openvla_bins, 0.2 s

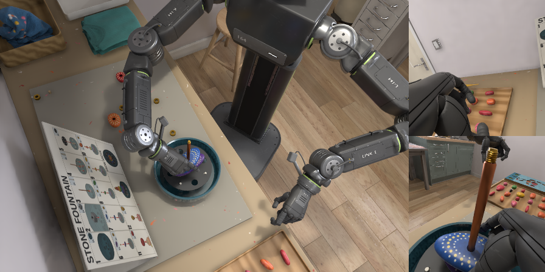R -55 78 1024, 29 11 95, 71 64 -29, 59, tips 13 -10 103, 13 85 105, 6 37 62, -8 34 55, -18 33 50. L 186 216 896, -56 51 65, 28 -63 73, 20, tips 14 -17 91, 14 -62 91, 5 -36 62, -8 -34 55, -18 -33 50. Base. Camera 1068, 7 -47 -88

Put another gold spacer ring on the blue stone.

115 121 115 128 138 148 160 128 133 129 128 119 126 128 128 128 128 128 128 128 128 128 128 128 128 128 128 128 65 128 128 128 128 128 128 128 128 128 128 128 128 128 128 128 128 128 128
